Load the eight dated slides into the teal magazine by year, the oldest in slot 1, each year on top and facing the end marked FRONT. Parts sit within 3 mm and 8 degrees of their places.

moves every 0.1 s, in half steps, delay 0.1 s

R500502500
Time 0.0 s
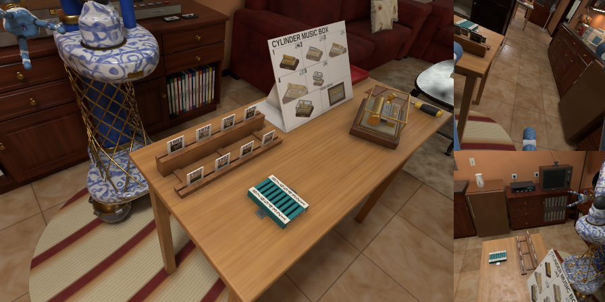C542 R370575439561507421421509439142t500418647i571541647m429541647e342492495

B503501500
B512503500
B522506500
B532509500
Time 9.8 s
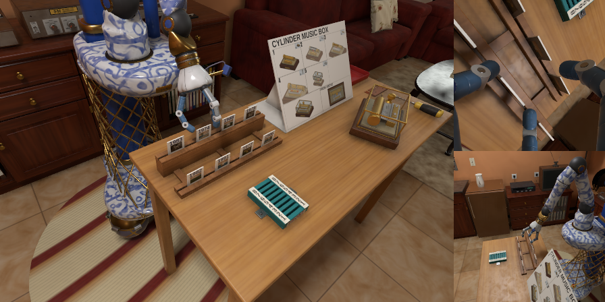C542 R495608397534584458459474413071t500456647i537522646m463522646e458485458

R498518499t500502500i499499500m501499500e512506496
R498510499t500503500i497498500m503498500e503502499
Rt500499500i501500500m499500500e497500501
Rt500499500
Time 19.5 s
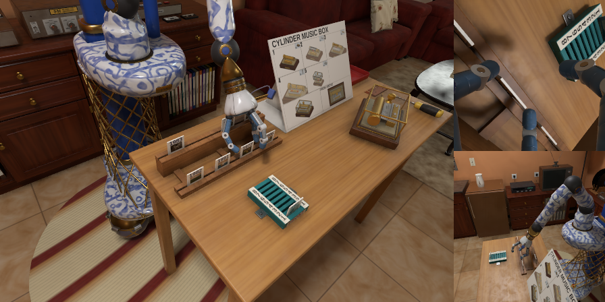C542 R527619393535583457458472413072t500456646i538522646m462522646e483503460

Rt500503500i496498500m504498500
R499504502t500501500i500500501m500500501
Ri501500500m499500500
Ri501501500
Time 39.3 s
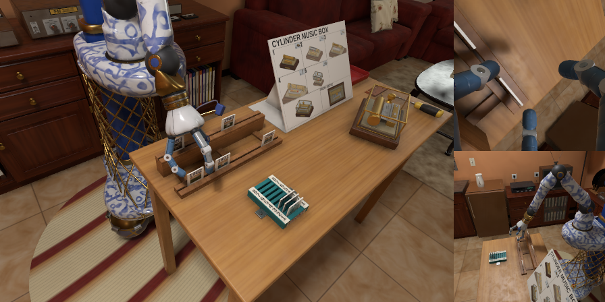C542 R493616365535583457459472413071t500456646i537522647m462522646e453497431

R497524498t500501500i498499500m502499500
R497520501t500503500i496497500m504498500
R500512500t500501500i499499500m501499500
R500506500t500503500i496498500m504498500
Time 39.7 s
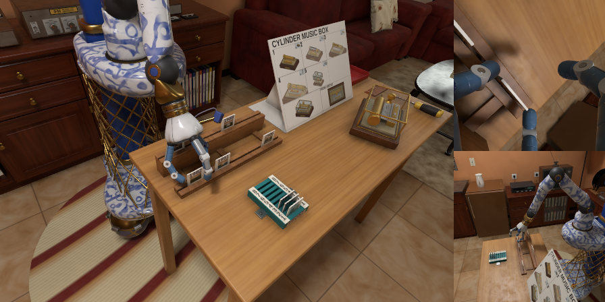C542 R492621364535583457459472413068t500457646i536521647m463521646e456501429

Rt500501500i501501500m499500500
hold
Rt500499500m499501500
Rt500502500i497498500m503498500
Rt500503499i495497499m505497499
Rt500504500i496498500m504498500
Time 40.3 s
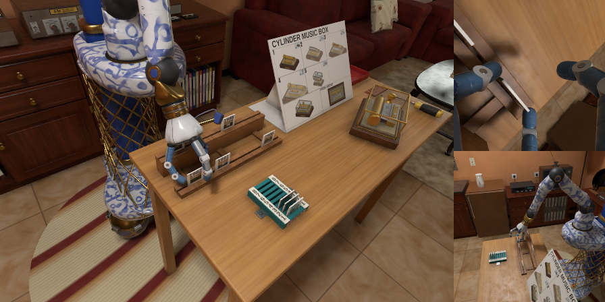C542 R492621364535583457459472413066t500459646i535520647m465520646e457501429

Rt500504500i496498500m504498500
hold
Rt500500501i499499500m501499500
Rt500501500i498498499m503498499
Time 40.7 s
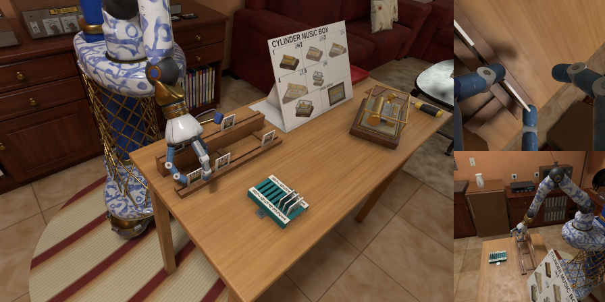C542 R492621364535583457459472413056t500463646i530518646m469519646e457501429

hold
Rt500504499i497498499m504497499
Rm503497500
hold
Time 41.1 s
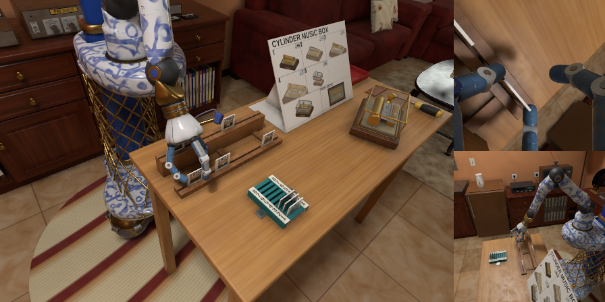C542 R492621364535583457459472413054t500463647i529516646m470519646e457501429

hold
R499494502m502496499
R502482501
R515468498501500498500
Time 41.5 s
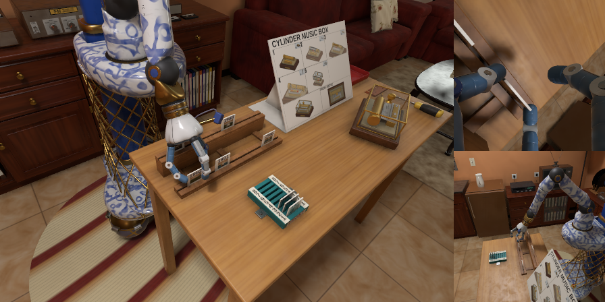C542 R492621364535583457459472413053t500464646i527515645m470519647e456500429

R536462491502500497500
R561470483503500495500
R585484479503500495500
R595496478503500495500
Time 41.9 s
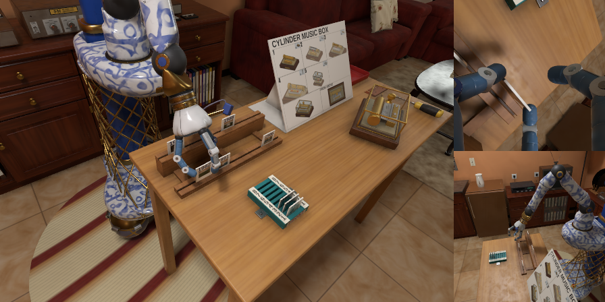C542 R497614363536583457458473413053t500463646i527515645m470518646e450498429

R598500477503500495500
R596500476503500495500
R598502477501498494500
R596504476501498494500e521552469
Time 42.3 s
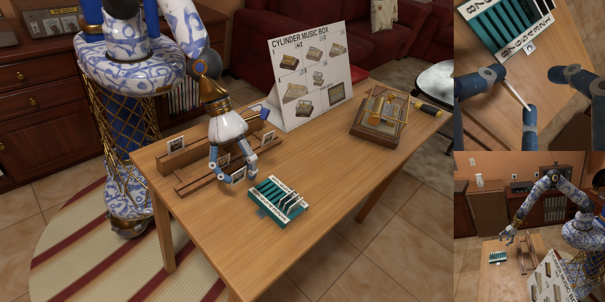C542 R518612358538583460457477413053t500463646i527515645m470518646e453506421

R592506479501500494500e525556471
R575512480
R559516487500500496500
R536520494
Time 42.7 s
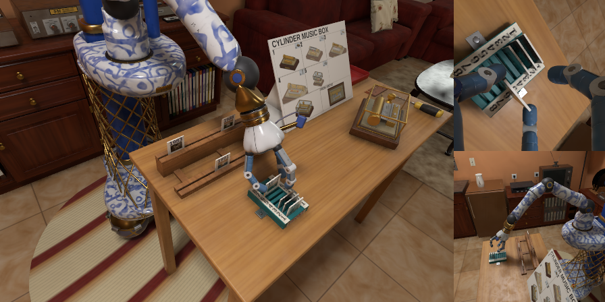C542 R541613353541583461457480412053t500463646i527515645m470518646e458519415

R514520497
R504512500
hold
R500502500
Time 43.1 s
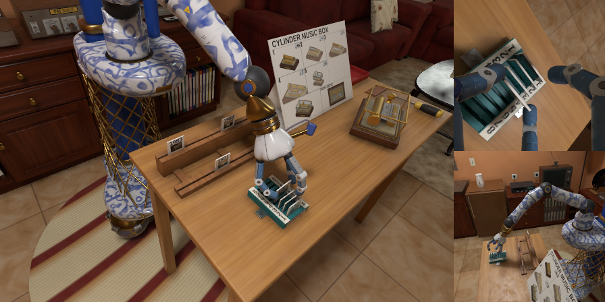C542 R546616352542582462457481412053t500463646i527515645m470518646e462524414

hold
hold
R500506500
R498508499
R497508498
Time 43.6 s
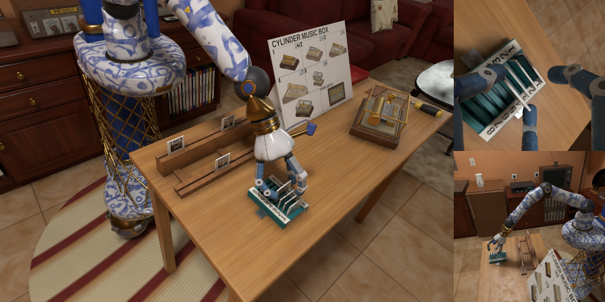C542 R546616352542582462457481412053t500463646i527515645m470518646e462524414

R495508497
hold
R497506498
R500508500496500502500
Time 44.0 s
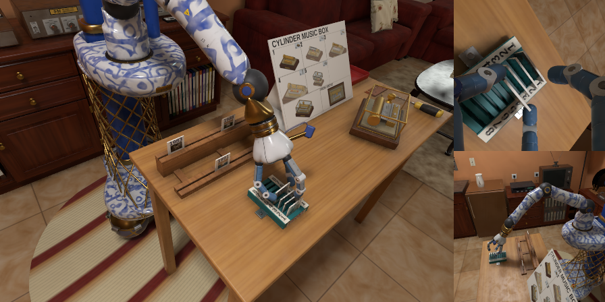C542 R545618351543582462457481412053t500463646i527515645m470518646e462524413

R503512502494500506500
R504512505493500508500
R504512505493500508500
R504512505496500507500
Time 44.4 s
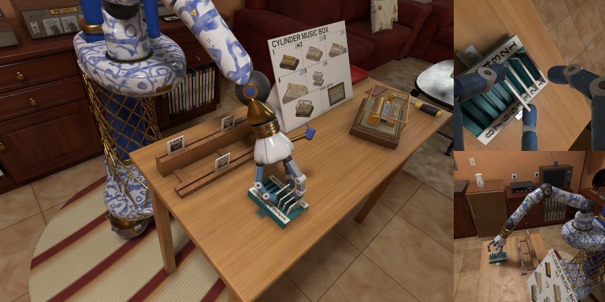C542 R546619352540582459458477413053t500463646i527515645m469518646e465524416

R503514502497500505500
R502514501497500505500
R501510503
hold
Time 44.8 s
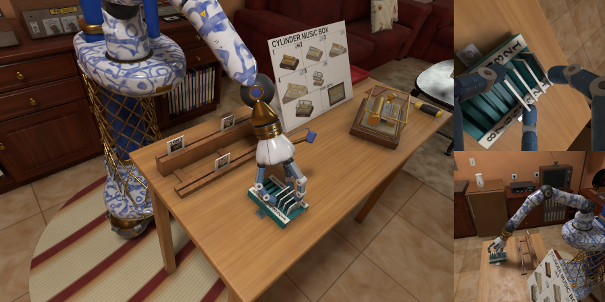C542 R546622352536582456459472413053t500463646i527515645m469518646e469526418

hold
R500502500
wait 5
Rt500502500m501497500
Rt500501500m500499500
Rt500499500i501500500m499500500
Rt500498500i502501500m499501500
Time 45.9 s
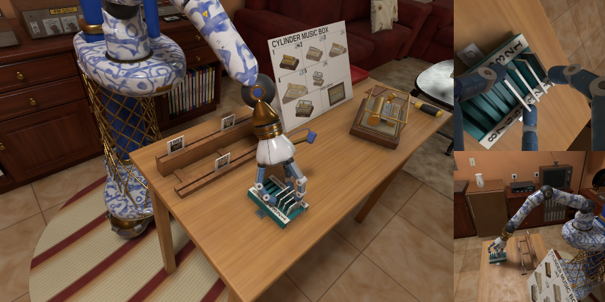C542 R546622352536582456459472413053t500463647i527515645m470518646e470526418

Rt500497500m498501500
Ri502502500m498501500
Ri504502500
Ri504503501
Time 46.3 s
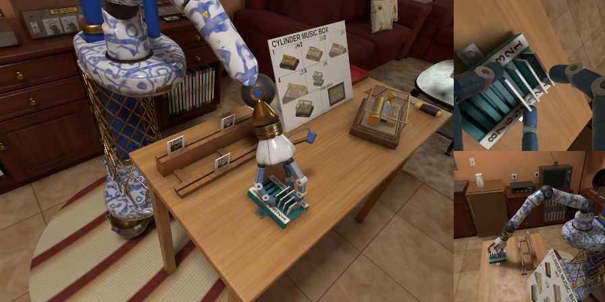C542 R546622352536582456459472413057t500461647i529516645m468520647e470526418

R500500500t500498500i506504501m496501500
R500490500t500496500i507504501m495502500
R496478502
R483466509
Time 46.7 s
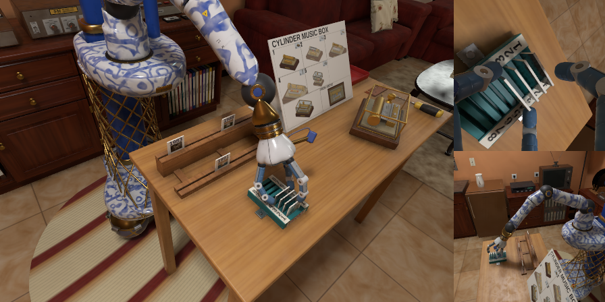C542 R546621352536582456459472413066t500459647i535520646m464521647e469525418

R465458516
R439464528
R418472539502500501500
R409480543
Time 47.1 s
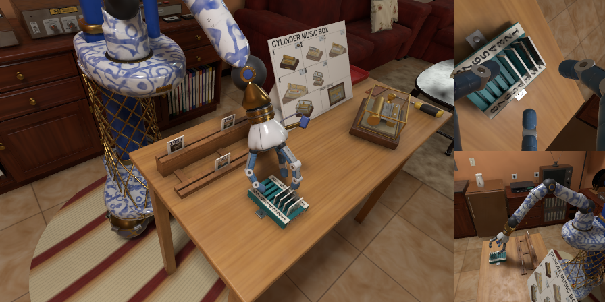C542 R538613356536582456458472413071t500456647i538521647m462522646e464514422

R405486545
R404490547502500504500
R404490547
R402490546
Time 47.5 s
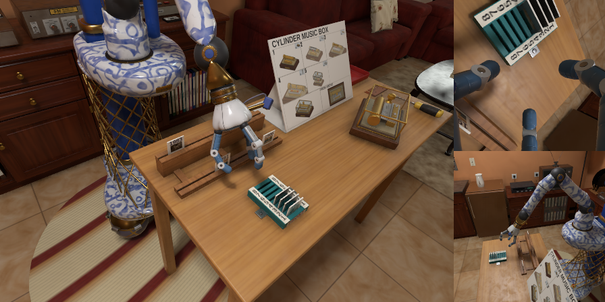C542 R517609365536582456459472413071t500456647i538521647m462522646e458499432

R402490546
R402492546502498504500e458460538
R405494545
R414498542
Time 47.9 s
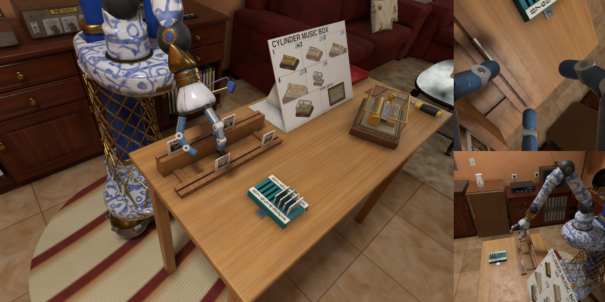C542 R496605375535583457459472413071t500456647i538521647m462522646e452489443

R428502534
R451506524
R471506513
R488506504
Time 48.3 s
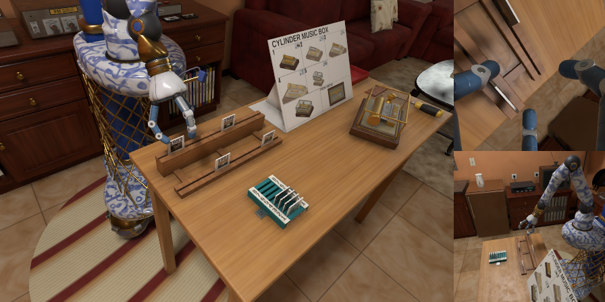C542 R481605381535583457459472413071t500456647i538521647m462522646e446484447

R498504503502502501500
hold
hold
R497512498
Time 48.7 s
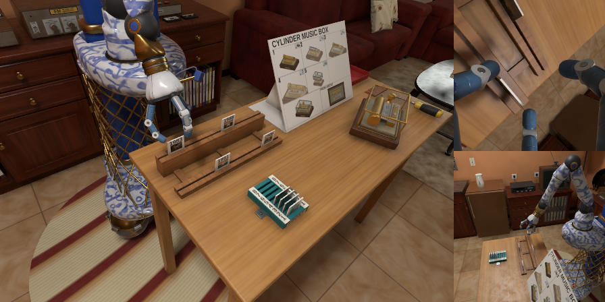C542 R479605383535584458459473413071t500456647i538521647m462522646e445484448

R494520494
R496526495500502500500
R498528499t500502500i498499500m502499500
R497522501t500503500i496498500m504497500
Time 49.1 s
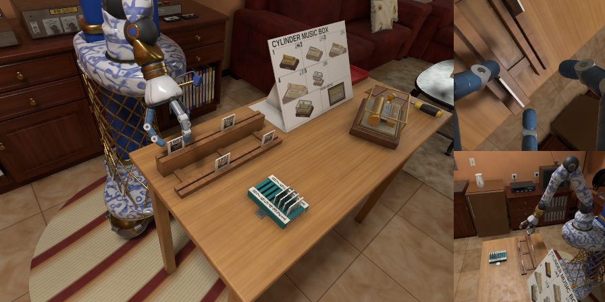C542 R478608382534584458459473413071t500456647i538521647m462522646e447486445

R499516502t500502500i498499500m502499500
R500510500
hold
hold
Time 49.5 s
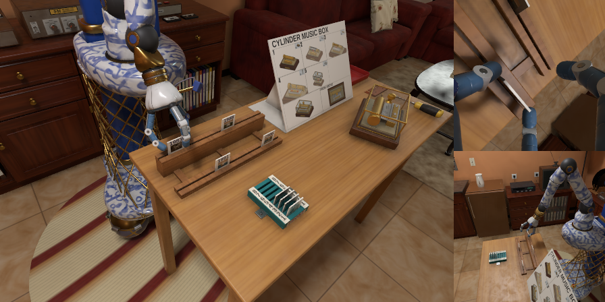C542 R478612382534584457458473413066t500459647i536520647m465520647e450488443

hold
Rt500505500i496498500m504497500
hold
Rt500505500i496498500m504497500
Rt500501500i498499500m501499500
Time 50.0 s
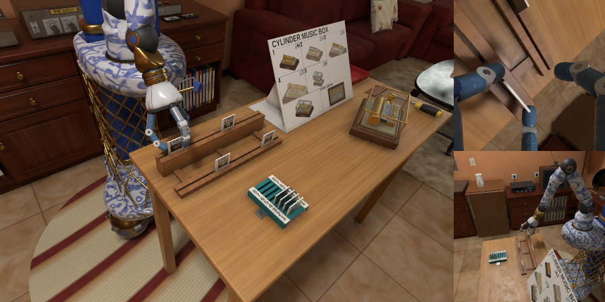C542 R478612382534584457458473413060t500462647i533519647m467519647e450488443

Rt500503499i496498499m504498499
hold
Rt500504499i497498499m505497499
hold
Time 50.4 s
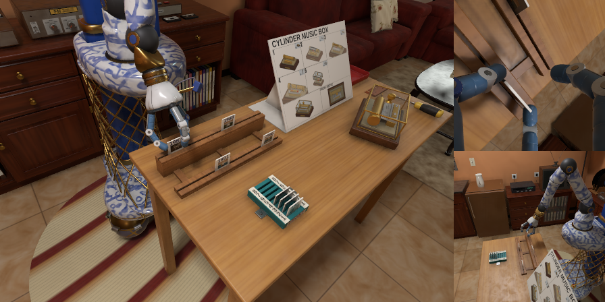C542 R478611382534584457458473413055t500464646i529517646m469519646e450488443

Rm503496499
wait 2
R499494502
R502484501
R515472495503500499500
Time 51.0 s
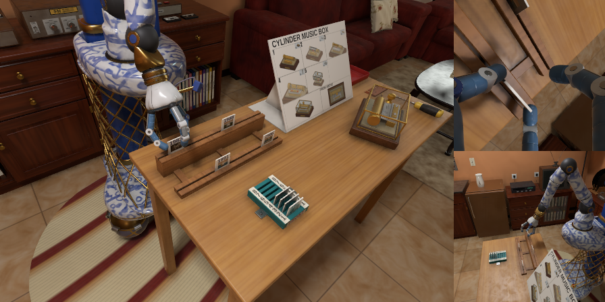C542 R478611382534584457458473413053t500464646i528516646m470519646e450487444

R531464488
R554474477501500498500
R575490468502500497500
R587502464503500495500
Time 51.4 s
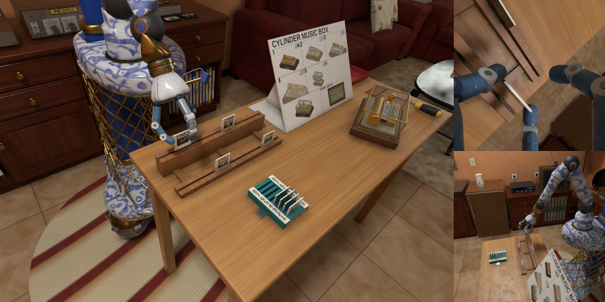C542 R485604379534584458458474413053t500464646i528516646m470519646e444485445

R587506464501500494500
R589510465501500494500
R589512465e494544436
R588514462502500497500m502495499e497550435
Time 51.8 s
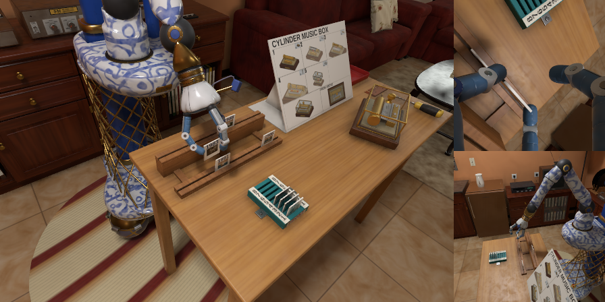C542 R504604371537584460457477413053t500464646i528516646m470519646e445492434

R585514460501500494500
R588518462
R587520464500500496500
R585522465501500494500
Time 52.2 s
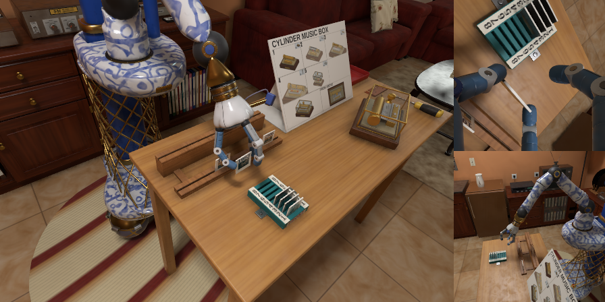C542 R523607363538584461457479412054t500464646i528516646m469518646e447504421

R578526468
R564532476499498497500
R547536484499498497500
R524532491499500497500e514534488
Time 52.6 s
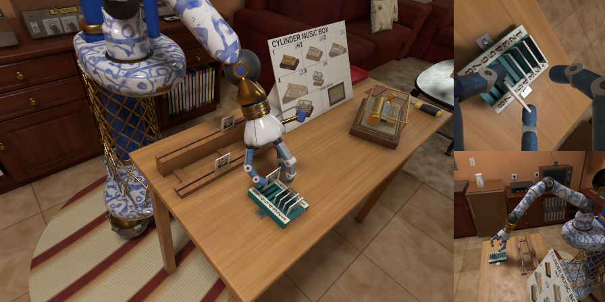C542 R539611357540584462456481412054t500464646i528516646m469518646e455518413

R509526496e503520490
Re503504499
R501506503
R501504503
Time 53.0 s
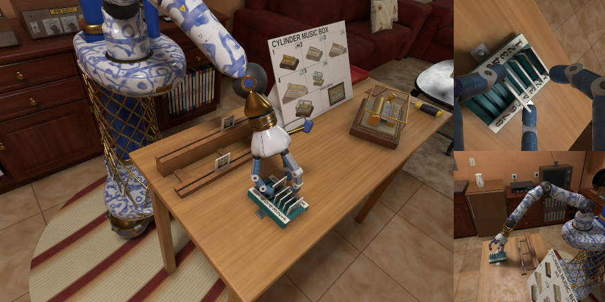C542 R544616355541583462456482412054t500464646i528516646m469518646e457524411

hold
hold
R500506500
R498510499502498501500
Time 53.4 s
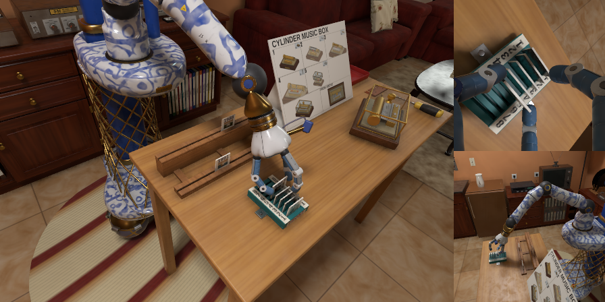C542 R544617355541583462456482412054t500464646i528516646m469518646e458523412

R497510498
R497508498500500500500
R498506499
R498506499
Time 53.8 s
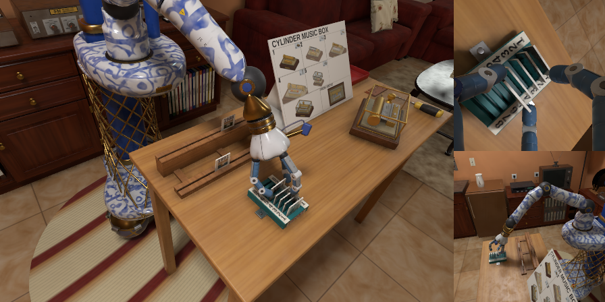C542 R543618354541583463457482412054t500464646i528516646m469518646e457525411

R500508500498500503500
R502510504495500509500
R504512505493500508500
R504512505493500508500
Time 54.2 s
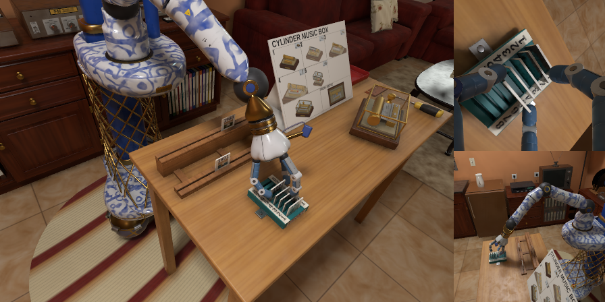C542 R544620355538584461458478412054t500464646i528516646m469518646e460525412

R504512505494500506500
R503512502495500504500
R502514501498500503500
R501510503
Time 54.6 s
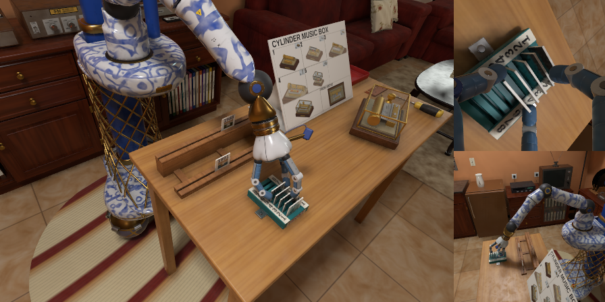C542 R544622355535584458459473413054t500464646i528516646m469518646e464525415

R502506501499500502500
R500502500500500500500
hold
hold
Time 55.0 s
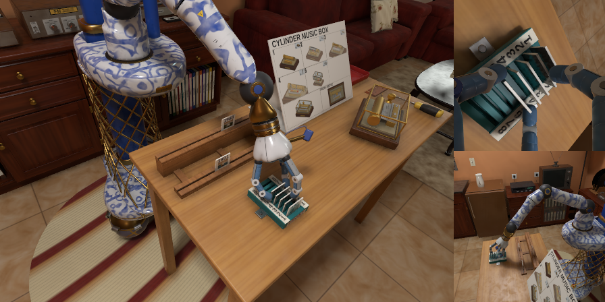C542 R544623355534584458459473413053t500464646i528516646m469518646e465526415

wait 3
Rt500502500m501497500
Rt500501500m500499500
Rt500499500i501500500m499500500
Rt500498500i502501500m499501500
Rt500497500i503502500m498501500
hold
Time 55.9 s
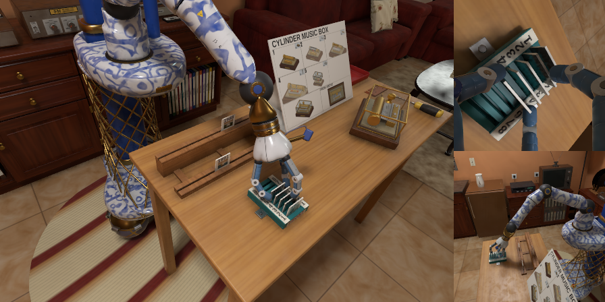C542 R544623355535584458459473413057t500462646i529516646m468519646e465526415

Rt500499500
Ri503502501
R500498500t500496500i506503501m496502500
R500492500t500495500i506504501m495502500
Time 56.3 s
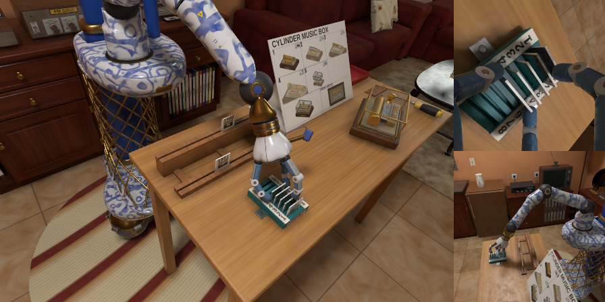C542 R544623355535584458459473413061t500461646i532518646m467520646e465526415

R500482504
R500470516m498501500
R502464536
R502472562
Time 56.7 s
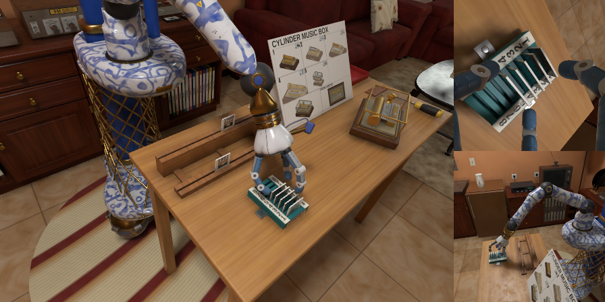C542 R544618357535584458459473413071t500456646i537522647m462522646e464522416

R502486581501500498500i501500500
R502496590
R502502593e522456560
R501504594
